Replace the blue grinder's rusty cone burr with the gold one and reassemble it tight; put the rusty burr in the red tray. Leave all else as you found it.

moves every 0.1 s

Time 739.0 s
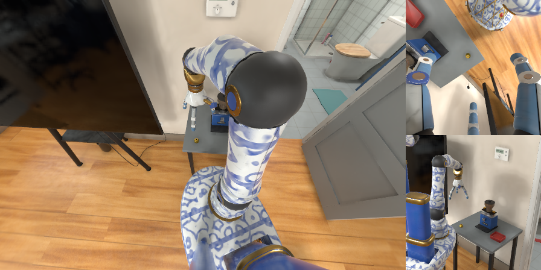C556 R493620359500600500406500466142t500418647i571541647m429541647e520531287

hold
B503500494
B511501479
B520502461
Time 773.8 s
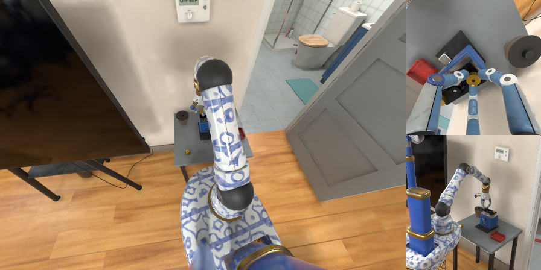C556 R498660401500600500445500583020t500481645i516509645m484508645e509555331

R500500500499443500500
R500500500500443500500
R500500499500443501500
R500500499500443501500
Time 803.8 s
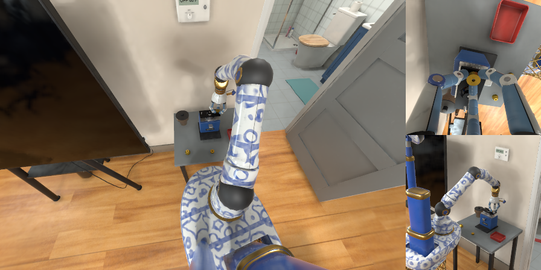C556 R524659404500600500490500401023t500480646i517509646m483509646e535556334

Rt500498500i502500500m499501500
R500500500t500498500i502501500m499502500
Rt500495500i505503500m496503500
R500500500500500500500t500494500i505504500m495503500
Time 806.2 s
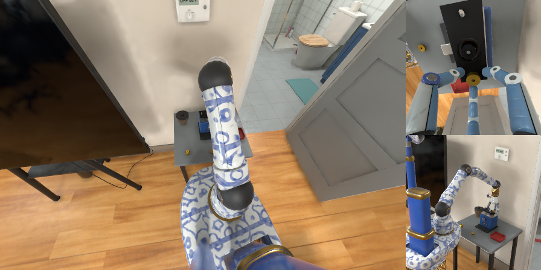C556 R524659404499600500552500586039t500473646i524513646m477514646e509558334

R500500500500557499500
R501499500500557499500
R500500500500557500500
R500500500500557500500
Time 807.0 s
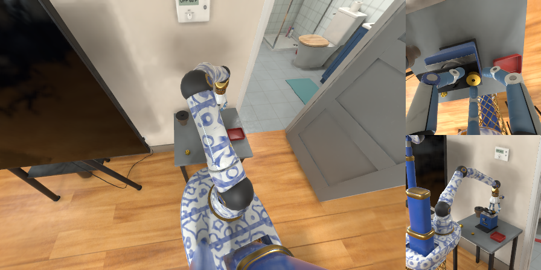C556 R524660404500600500574500432039t500473646i524513646m477514646e496564335

R500500500500557500500
R500500500500557500500
R501500500500556500500t500502500i498499500m501499500
R500500500500556500500t500507500i494497500m506496500
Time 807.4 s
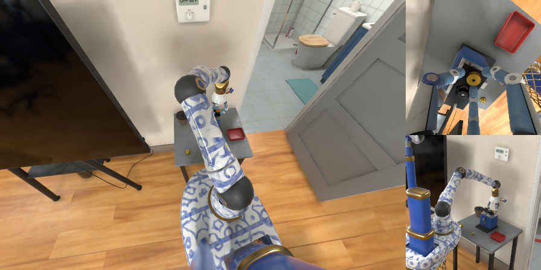C556 R524660404500600500499500400037t500474646i523513646m477514646e491569335

R501500500500554500500t500509500i492496500m507495500
R500500500500536499500t500503499i495498498m505497498
R500500500500515499500t500501500i499500500m501500500
Rt500504500i501500500
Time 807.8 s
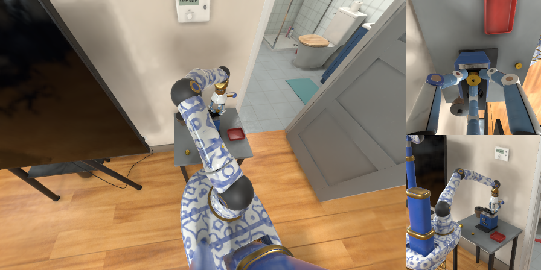C556 R524660404500600500457500410026t500479646i518511646m482511646e487572335

Rt500504499i495497499m504497499
Rt500507497i490494496m510494496
R500500499500497500500
R500499500500479500500t500506497e503498500
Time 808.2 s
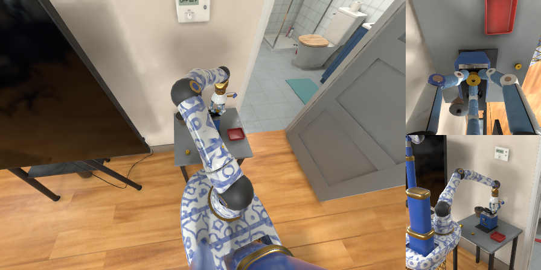C556 R524660404500600500462500407021t500482646i516510646m483509646e488571335

R500499500500457500500
R500499500500445500500i492494496
R500499500500443501500t500507497i491493495m510495495
R500499500500443500500t500509496i490492494m511495494
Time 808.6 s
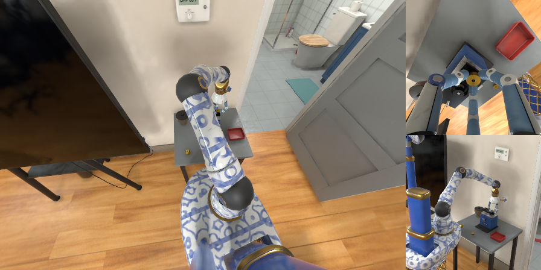C556 R524660404500600500538500407021t500482646i516510646m483509646e492567335

R500499500500443500500i489492494m512494494e511490499
R500499500500443500500
R500499500500443500500
R500499500500443500500
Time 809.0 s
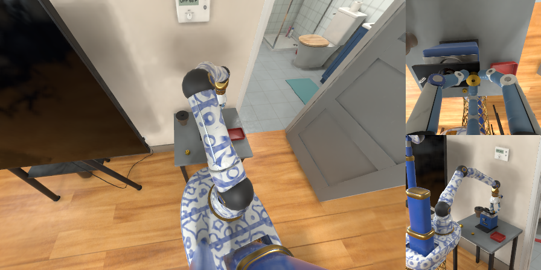C556 R524660404500600500594500466021t500482646i516510646m484509646e497563334

R500499500500443500500
R500499500500443501500
R500499500500443501500
R500499500500443500500
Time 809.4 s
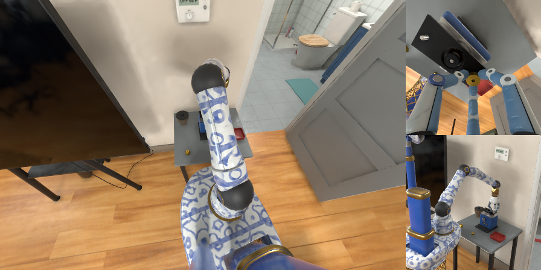C556 R524660404500600500588500547021t500482646i516510646m484509646e504560334

R500499500500443500500i490491494
R500499500500443500500e513496500
R500499500500443500500
R500499500499443500500
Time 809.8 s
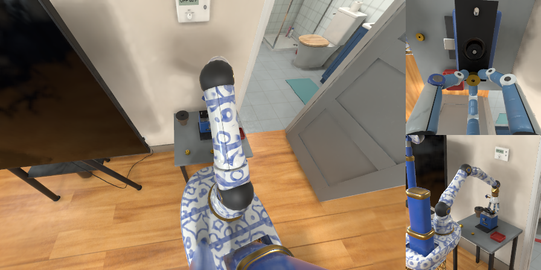C556 R524660404500600500535500594021t500482646i516509646m484509646e510557334

R500499500499443500500
R500499500500443500500
R500499500500443501500
R500500500500443501500
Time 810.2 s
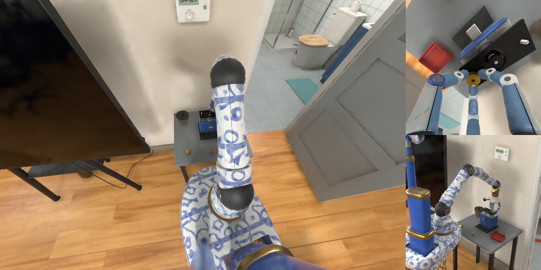C556 R524660404500600500445500583021t500482646i517509646m484509645e517556334

R500499500500443500500
R500499499500443500500m510494495
R500500500500443500500
R500499500500443500500
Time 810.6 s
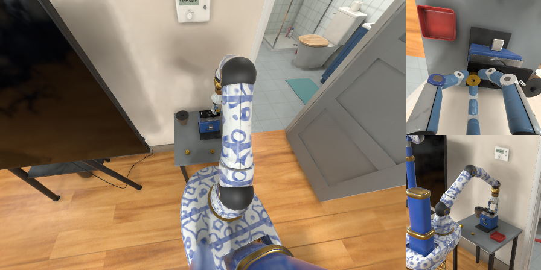C556 R524660404500600500401500515021t500482646i517509646m484509645e524555334

R500499500500443500500e511500500
R500500500500443500500
R500500500500443500500
R500499500500443500500
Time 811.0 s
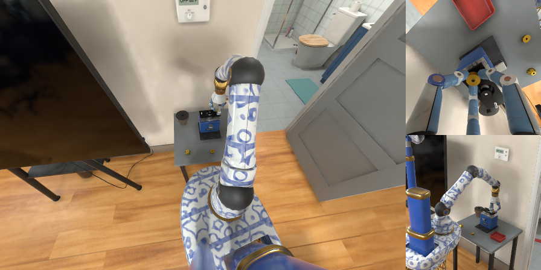C556 R524659404500600500423500437021t500482646i517509646m484509645e529555334

R500499500500443500500t500507497i492493496m508495496
R500500500500443500500t500503499i497497499m503498499
R500500500500446500500t500499500i501500500m499500500
R500500500500464500500t500499500i501500500m499501500
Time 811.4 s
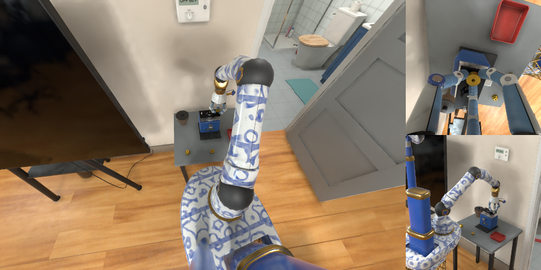C556 R524659404500600500483500401023t500481646i517510646m483509646e536556334

Rt500498500i501500500m499501500
R500500500t500498500i502501500m499501500
R500500500500500500500t500495500i504503500m496503500
Rt500494500i505503500m495503500
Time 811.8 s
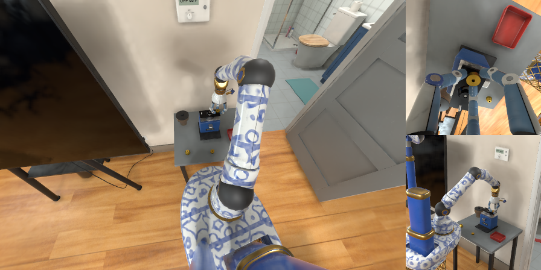C556 R524659404500600500496500400030t500477646i520511646m480511646e537556334

hold
R500499500500504500500
R500499500500523500500i501501500m498501500
R500500500500544500500
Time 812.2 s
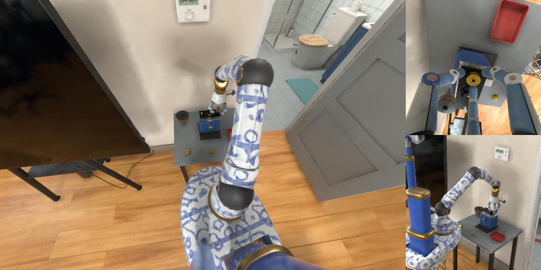C556 R524659404500600500474500403037t500473646i524513646m477513646e536556334

R500500500500555500500
R500500500500557500500
R500500500500557500500
R500500500500557500500
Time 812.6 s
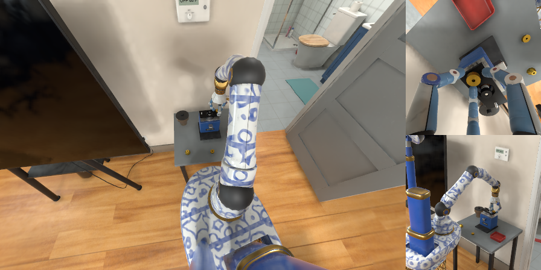C556 R524660404500600500411500454038t500473646i524514646m476513646e530555334

R500499500500556500500
R500499500500557500500
R500500500500557500500e482500500
R500500500500556500500
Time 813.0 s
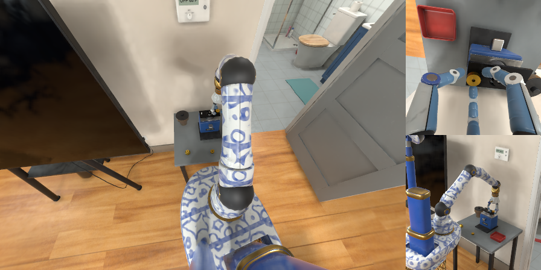C556 R524660404500600500406500535038t500473646i524514646m476513646e523555334

R500500500500556500500
R501500500500557500500
R500500500500557500500
R500500500500557500500
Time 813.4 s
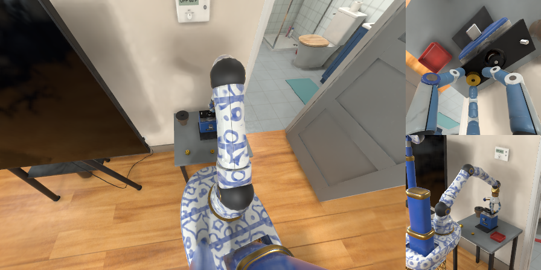C556 R524659404500600500463500593038t500473646i524514646m476513646e517556334

R500500499500556500500
R500500499499556500500
R500500500499557500500
R500500501500557499500
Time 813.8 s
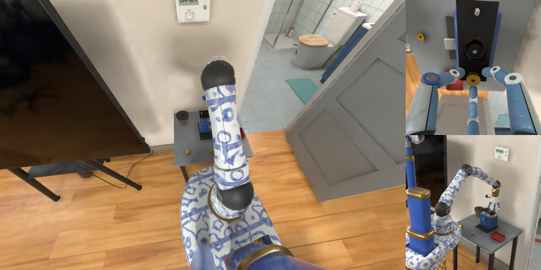C556 R524660404499600500543501590038t500473646i524514646m476513646e511557334

R500500500500557499500
R500500499500557500500e482506500
R500499500501557500500
R500500500500556500500
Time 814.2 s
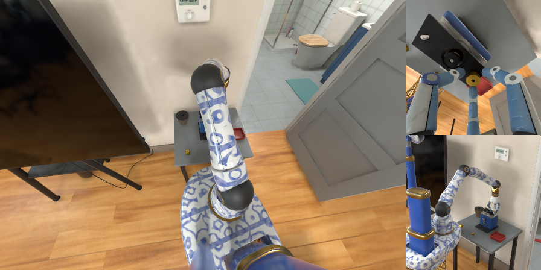C556 R524660404500600500596500529038t500473646i524514646m476513646e504560334

R500500500500556500500
R500500500500557499500
R500500500500557499500
R500500500500557500500
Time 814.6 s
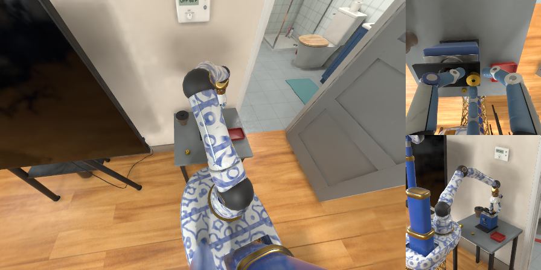C556 R524660404500600500586500448038t500473646i524514646m476513646e498563335

R500500500500557500500
R500500500500556500500e484512501
R500500500500556500500
R500500500500557500500t500501500i498499500m501500500
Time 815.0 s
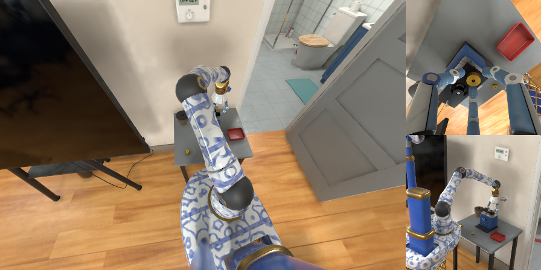C556 R524660404499600500520500402038t500473646i524514646m476513646e492568335

R500500500500557500500t500504500i496498500m503499500
R500500500500553500500
R500500500500533500500t500504500i496498500m503498500
R500500500500513500500t500504500i496498500m503498500
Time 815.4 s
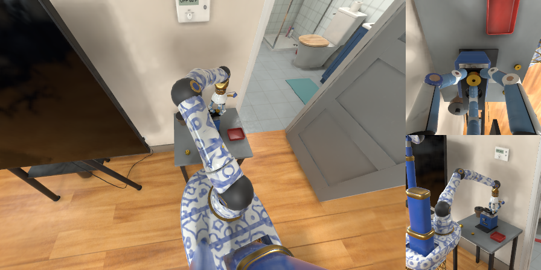C556 R524660404500600501460500408030t500478646i519511646m479512646e488571335

Ri496498500m503498500
Rt500504500i496498500m503498500
Rt500504500i496497500m503498500
R500500500499495500500t500499501i501500500m503498501
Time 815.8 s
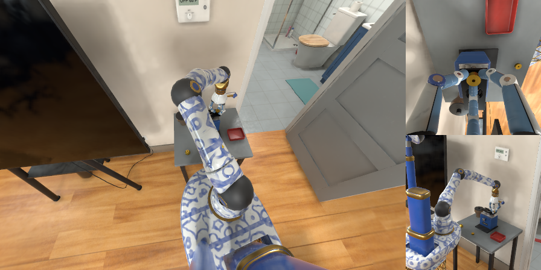C556 R524660404500600500459500409024t500481646i517510647m482510646e488572335

R500500500500476500500m503498500
R500500500500456500500t500503499i495497498m503499499e507492499
R501499499500446500500t500508497i489493496m508496496
R500499500500443500500t500512495i484490493m513494493
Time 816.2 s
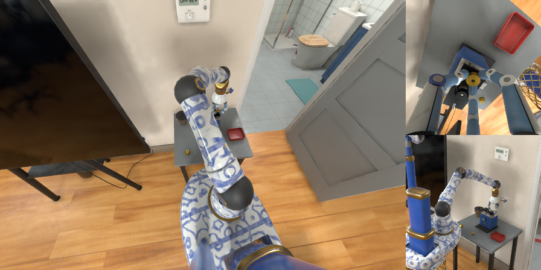C556 R524660404500600500522500402021t500481647i516510647m483509646e491569335

R500499500500443500500i486490492m513493493
R500499500500443500500
R500499500500442500500
R499499500500442501500m512494494e512491498
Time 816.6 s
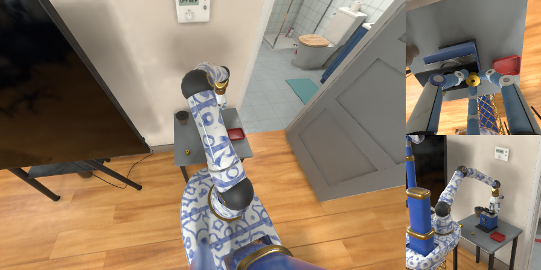C556 R524660404500600500587500451020t500482647i515510647m483508646e496564335

R499499500500443501500
R500499500500443501500
R500499500500443500500
R500499499500443500500
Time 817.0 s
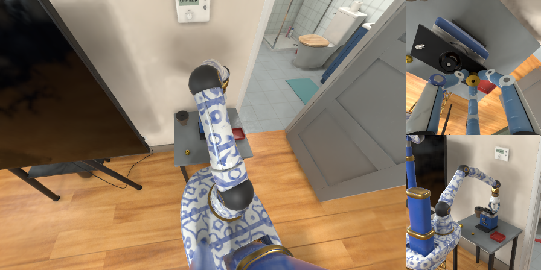C556 R524660404500600500595500532020t500482646i515510646m484508646e502561334

R500499499500443500500
R500499499500443501500
R500499500500443501500
R500499500500443500500
